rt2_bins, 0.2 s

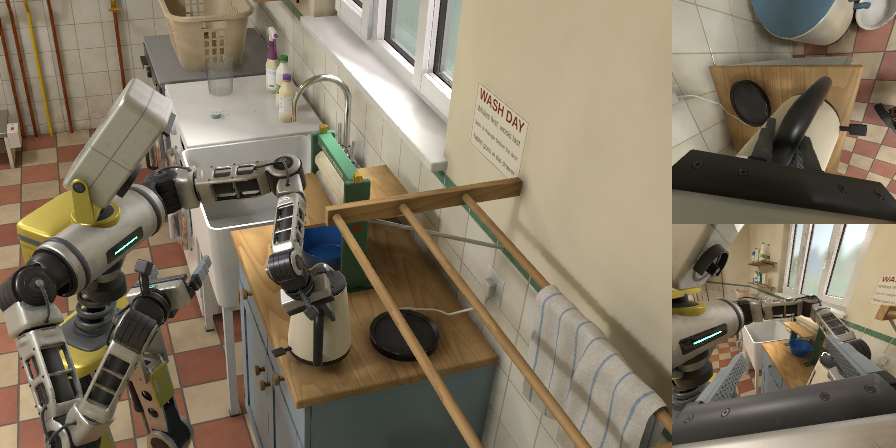R 308 -67 427, -27 96 -7, 90 27 35, 110. L 506 187 189, 27 40 -88, -80 -42 -43, 24. Camera 1100 -1025 1337, -36 76 -55, 89 45 3

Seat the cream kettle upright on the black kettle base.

0 128 128 128 128 128 128 0 133 150 133 127 129 104 224
